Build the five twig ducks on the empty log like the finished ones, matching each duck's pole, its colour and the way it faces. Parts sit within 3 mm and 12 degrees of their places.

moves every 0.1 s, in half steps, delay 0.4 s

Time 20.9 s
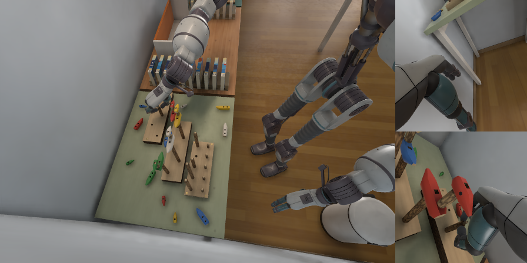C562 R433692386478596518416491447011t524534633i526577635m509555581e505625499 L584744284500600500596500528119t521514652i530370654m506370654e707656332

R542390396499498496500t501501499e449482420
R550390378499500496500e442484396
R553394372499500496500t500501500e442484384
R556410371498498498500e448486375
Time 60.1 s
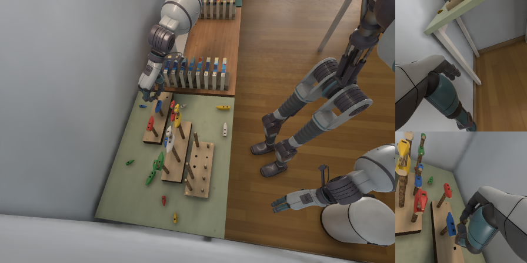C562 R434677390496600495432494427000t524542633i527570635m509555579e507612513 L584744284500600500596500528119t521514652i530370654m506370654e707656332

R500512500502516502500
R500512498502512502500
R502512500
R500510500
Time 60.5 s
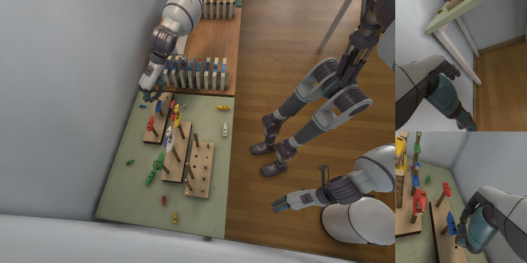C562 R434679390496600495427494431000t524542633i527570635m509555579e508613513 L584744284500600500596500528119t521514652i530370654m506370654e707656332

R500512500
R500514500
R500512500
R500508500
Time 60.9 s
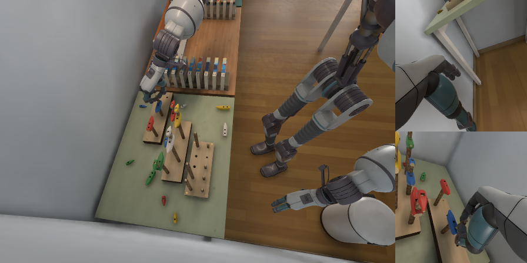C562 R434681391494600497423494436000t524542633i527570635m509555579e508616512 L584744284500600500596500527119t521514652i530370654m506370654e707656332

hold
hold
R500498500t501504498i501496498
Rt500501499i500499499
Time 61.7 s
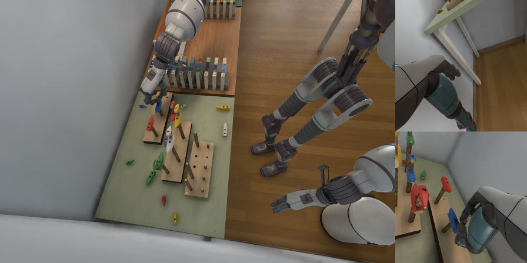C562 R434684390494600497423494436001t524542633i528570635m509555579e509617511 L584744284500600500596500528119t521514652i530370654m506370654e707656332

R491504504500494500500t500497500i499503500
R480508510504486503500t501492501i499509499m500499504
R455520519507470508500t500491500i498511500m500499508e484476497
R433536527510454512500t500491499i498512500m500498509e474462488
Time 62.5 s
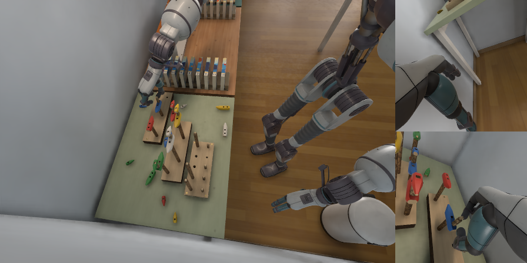C562 R428687393491600499434494425014t524532634i526581635m509554584e507614511 L584744284500600500596500528119t521514652i530370654m506370654e707656332

R443550527503462513500
R444556525503462513500
R450558522501466513500
R466542515502476511500
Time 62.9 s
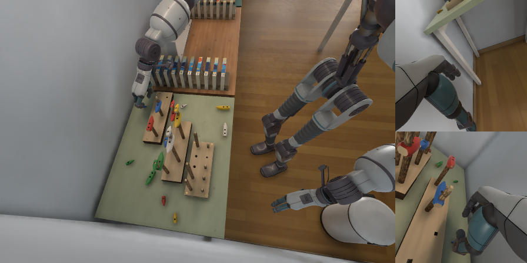C562 R414697399483599499461493408021t524529633i525587635m509554592e502610507 L584744284501600500596499528119t521514652i530370654m506370654e707656332

R486524509501488506500
R495506503
hold
hold
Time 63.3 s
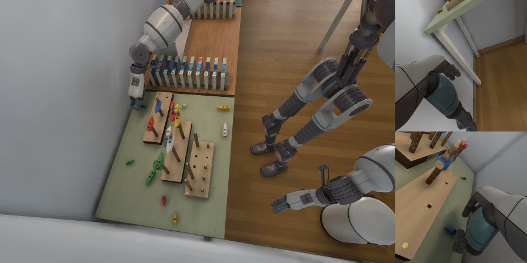C562 R403708404476597495486492401020t524529633i525587635m509554593e500618498 L584744284501600500596499528119t521514652i530370654m506370654e707656332

hold
R500512500t500502500i500498500
R500522500502502500500t500505500i500495500
R502532500
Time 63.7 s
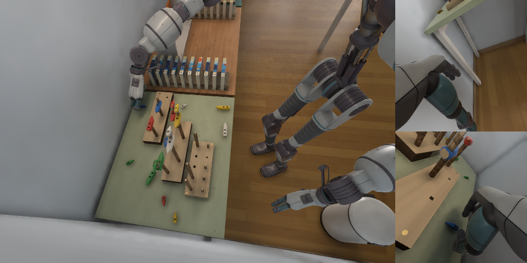C562 R402709405474596495489492401020t524529633i525587635m509554593e500621496 L584744284500600500596500528119t521514652i530370654m506370654e707656332

R500530500i500495500
R500526500i500495500
R500516500t500501500i500495500
R500506500t500502500i500495500
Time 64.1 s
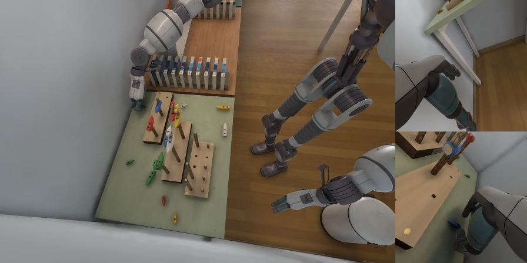C562 R402713405474596496488493401015t524533633i526583635m509554593e501623495 L584744284500600500596499527119t521514652i530370654m506370654e707656332

Rt500503500i500495500
Rt500503500i500495500
Rt500504500i500495500
Ri500495500
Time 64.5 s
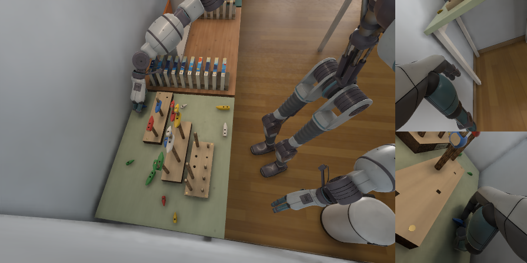C562 R402717405474596496488492401011t524535633i526578635m509554593e501625494 L584744284500600500596500528119t521514652i530370654m506370654e707656332

Rt500504500i500495500
Rt500499500i500499500
Rt501501499i501499499m500500499
Rt501504498i501497498m500500496
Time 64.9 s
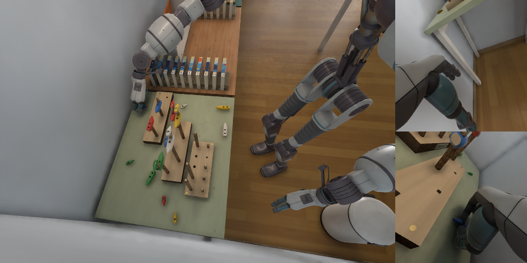C562 R402717405474596496488493401004t524539633i527572635m509554593e501625493 L584744284500600500596500528119t521514652i530370654m506370654e707656332

R504494503500498500500t501505498i501496498
R509484506500492500500i500496498m500500496
R531456519500474500500t501506498i501494498m500500496
R557430530500456500500t500504499i500496499m500500496
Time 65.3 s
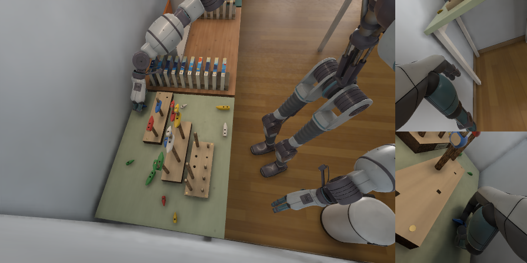C562 R402717405474596496488493401003t524539633i528571635m509554592e501625493 L584744284500600500596500528119t521514652i530370654m506370654e707656332

R579406535500434500500t500503499m500500496
R591396525500416498500m500500496e503458535
R587390502499408496500t501504499i501495498m500500496e482456507
R576390479501406496500t501505498i501495497m500500496e462458476
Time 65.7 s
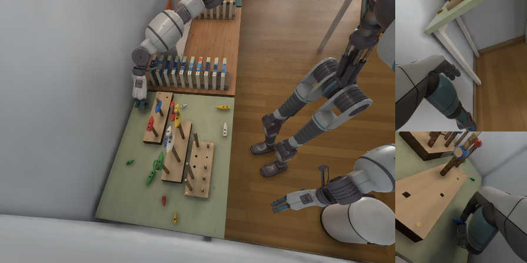C562 R406711407474596493500493400001t524540633i527570635m509554587e502623497 L583744283500600500596500528119t521514652i530370654m506370654e707656332

R564400448501404494500m500501497e444468437
R550410427501406496500i501495497m500501498e432472406
R537438412503416496500m500501498
R525462411503428496500m500501499
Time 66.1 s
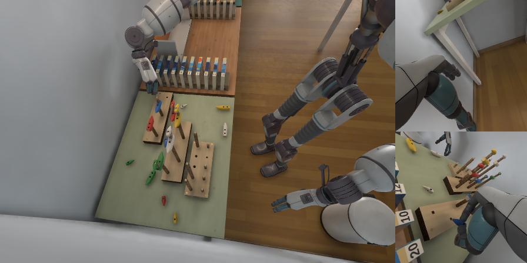C562 R426687409483596478561493421002t524540633i527570636m509554581e502613504 L584744284500600500596500528119t521514652i530370654m506370654e707656332

R514486433503452496500
R506496462503474496500
R500498488
Rt501504499i501496498
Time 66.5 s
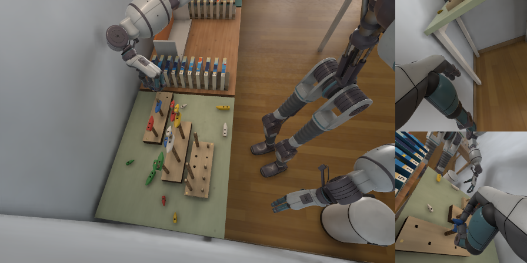C562 R435674393499596473595493469002t524540633i527570635m509555579e489610484 L584744284501600500596499528119t521514652i530370654m506370654e707656332

R500500500t500502500i500498499m500500501
Rm500499503
hold
Rm500499503
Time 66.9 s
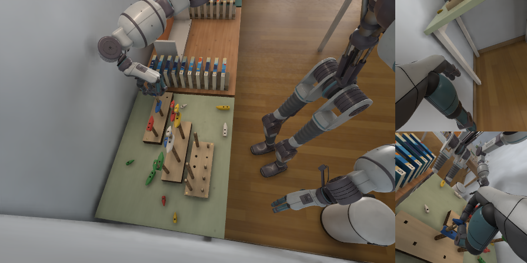C562 R435673389503597474598491480002t524540633i527570635m509556579e486609477 L584744284500600500596500527119t521514652i530370654m506370654e707656332

R500502500
R502508500502500500500
R502512500502502500500
R502512500502502500500
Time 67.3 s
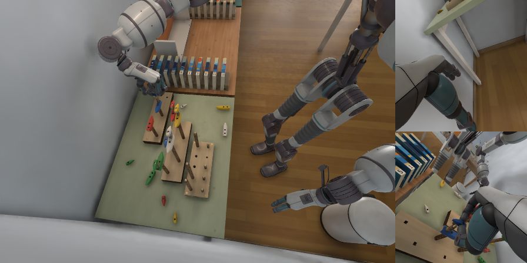C562 R436673388503597474598491480003t524539633i527570636m509555581e486609477 L584744284500600500596500528119t521514652i530370654m506370654e707656332

R500510500
R500512500
R500512500
R500512500
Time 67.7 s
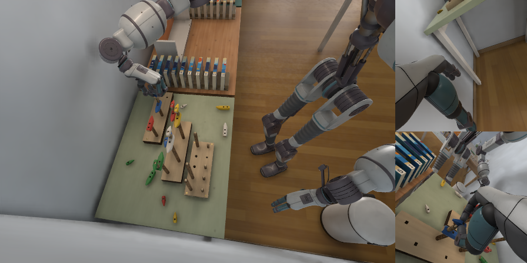C562 R436675389503597476597492479003t524539634i527570636m509555583e487610477 L584744284500600500596499527119t521514652i530370654m506370654e707656332

R500512500
R500510500e498496500
hold
hold
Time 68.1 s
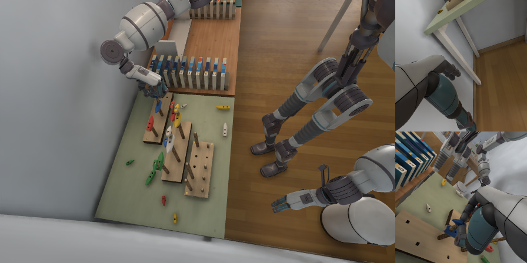C562 R436677389503597476597492479003t524539634i527570636m509555583e487611476 L584744284500600500596500527119t521514652i530370654m506370654e707656332

hold
Rm500500501
Rt500501499i500499499
R500498500t500499500i500501500m500500499
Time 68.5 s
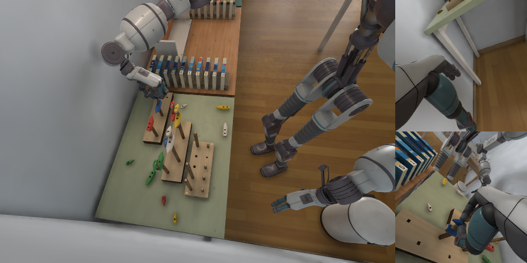C562 R436679389503597476597492479003t524539634i527570636m509555583e487611476 L584744284500600500596500528119t521514652i530370654m506370654e707656332

Rm500500499
Rt500499500i500501500
Rt500499500i500501500
Rt500498500i500502500
R500494500t500495500i499506500m500500501
R500482498t500492502i498510500m500500505
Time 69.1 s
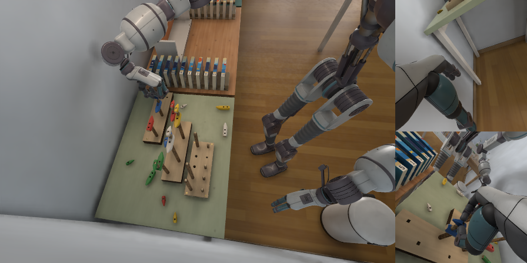C562 R436678389503597476597492479004t524538634i527572636m509555582e487611476 L584744284500600500596500528119t521514652i530370654m506370654e707656332

R508454491500504502500t500490502i498512500m500500507
R518430481500512500500t500494499i499509499m500500507
R539410459500526500500t500498498m500500505e506476540
R562404435500540500500t501502499m500500504e511476547
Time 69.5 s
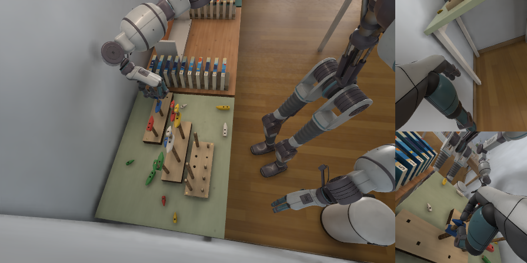C562 R436678389503597476597492479007t524536633i527574636m509555583e487611476 L584744284500600500596500528119t521514652i530370654m506370654e707656332

R581410417498552500500i500501500e516482550
R589426404496560499500t500501500e517490544
R595458399496564499500e515500534
R595478397496562499500e510504520
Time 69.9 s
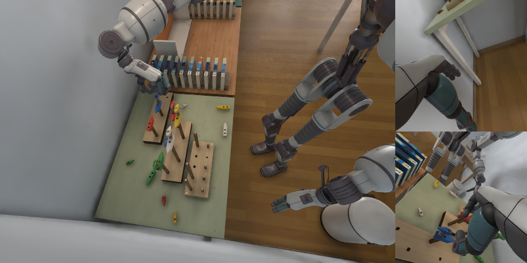C562 R441663382499597476594493467021t524528633i525586635m509554591e488606484 L584744284500600500596499527119t521514652i530370654m506370654e707656332

R590494402496558501500e503504507
R585504407496556501500
R574522419496548501500
R561540431496540501500
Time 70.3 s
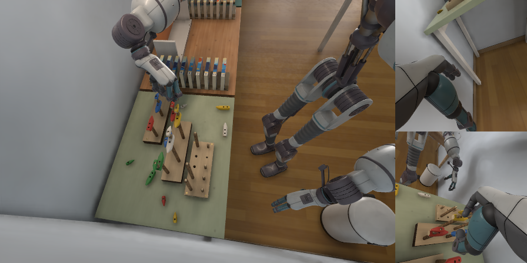C562 R456650366489597479576494435020t524530633i525587635m509554593e490604489 L584744284500600500596500528119t521514652i530370654m506370654e707656332

R540570453496528499500
R521592476496514499500
R506598493498506502500e519546498
R500588500e516536501
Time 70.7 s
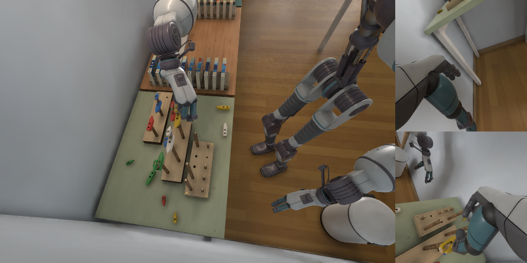C562 R475652345480597485542494409020t524530633i525587635m509554593e489606486 L584744284500600500596500528119t521514652i530370654m506370654e707656332

R500558500
R502536500
R500510500
R500504500
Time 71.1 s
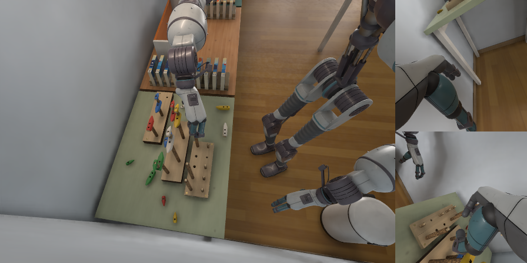C562 R479667341479597486532493406020t524530633i525587635m509554593e491614484 L584744284501600500596499528119t521514652i530370654m506370654e707656332

hold
hold
R500512500t500501500
R500524500t500504500i500496500
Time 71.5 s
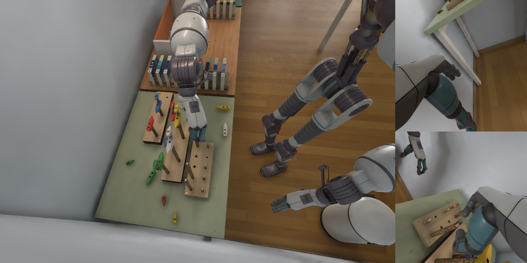C562 R479675341478596485532493406020t524530633i525587635m509554593e492617484 L584744284500600500596500528119t521514652i530370654m506370654e707656332

R500532500t500505500
R498528500i500495500
R500524500i500495500
R502516500
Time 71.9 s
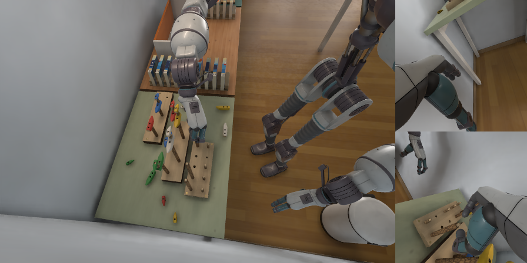C562 R479677341478596485532493406020t524530633i525587635m509554593e493618484 L584744284500600500596500527119t521514652i530370654m506370654e707656332

R502508500t500501500i500495500
R500502500t500502500i500495500
Rt500503500
Rt500503500i500495500
